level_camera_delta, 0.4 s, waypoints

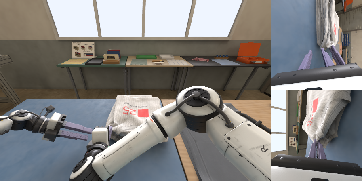R -126 422 332, -6 47 88, 4 88 -47, 4. L -238 452 326, 81 56 16, 55 -83 11, 42. Base. Head 0 31. Camera 515, 0 52 85, 100 0 0

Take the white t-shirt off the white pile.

R502488501499498500501
